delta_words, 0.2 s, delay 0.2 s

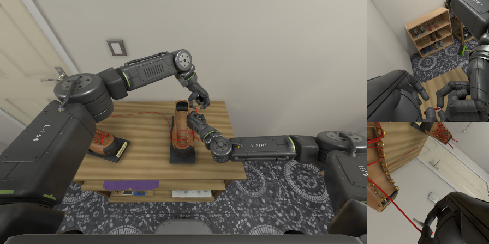R 56 424 400, 17 8 98, -99 -1 17, 0, tips 15 31 90, 16 44 92, 5 38 54, -9 36 48, -18 35 44. L 59 401 402, -13 95 -28, -98 -17 -13, 6, tips 14 -26 90, 15 -53 91, 6 -37 62, -8 -34 54, -18 -33 49. Base. Head 0 50. Camera 714, 0 77 64, 100 0 0

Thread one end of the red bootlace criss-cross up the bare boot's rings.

R right 0 tipaway 0t501504498i500497498m500500500r500500500l500500500 L right 0 close 1t500500500i500500500m500500499r500500501l501500502 B500500500 E500500
